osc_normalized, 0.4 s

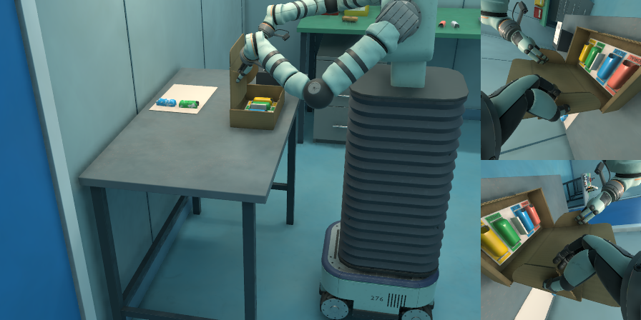R 553 -106 182, 50 -4 -86, 8 100 0, 30, tips 13 5 104, 18 48 105, 3 46 105. L 554 100 182, 50 4 -86, -8 100 -1, 0, tips 13 -34 102, 18 -44 103, 4 -46 103. Base. Camera 121 1932 876, 20 -86 -47, -98 -22 -2

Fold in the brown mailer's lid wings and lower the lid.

[-0.006, -0.016, 0.000, 0.000, 0.001, 0.112, 0.75, 0.003, 0.081, -0.006, -0.003, -0.041, -0.019, 0.003, -0.017, -0.011, -0.005, 0.014, 0.000, 0.002, -0.001, -0.099, 0.99, 0.001, -0.013, -0.002, -0.002, 0.018, -0.004, 0.000, 0.006, -0.001, 0.000, 0.000, 0.000]
